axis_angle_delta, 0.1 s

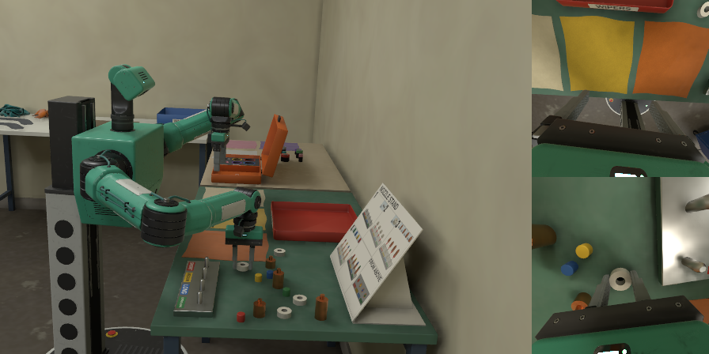R 499 -205 23, 0 0 -100, -99 -12 0, 36. L 351 181 239, 0 0 -100, 0 -100 0, 110. Base. Camera 684 -1715 713, -8 96 -26, 99 10 5

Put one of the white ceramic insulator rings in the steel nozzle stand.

right position: -0.1 0.0 2.7; rotation: 0.10 0.98 -0.15 0.2; gripper: 0.0
left position: 0.0 0.0 0.0; rotation: -0.13 -0.99 0.00 0.1
base: 0.0 0.0 0.0
